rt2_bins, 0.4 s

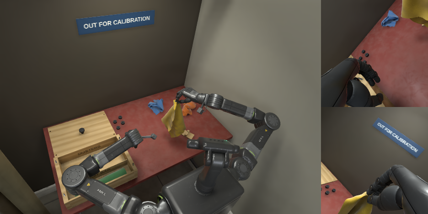R 487 -212 1238, 52 24 -82, 74 34 57, 0, tips 15 38 126, 24 51 126, 6 52 126, -10 43 56, -22 42 51. L 459 69 1023, 0 0 -100, -94 34 0, 22, tips 15 -28 124, 24 -66 125, 7 -66 125, -10 -41 66, -21 -40 59. Base. Camera -194 369 2026, 60 -40 -69, -49 -87 9

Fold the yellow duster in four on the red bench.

0 128 128 128 128 128 128 255 128 128 128 128 128 128 128 128 128 128 128 128 128 128 128 128 128 128 128 128 128 196 128 128 128 128 128 128 128 128 128 128 128 128 128 128 128 128 128 128
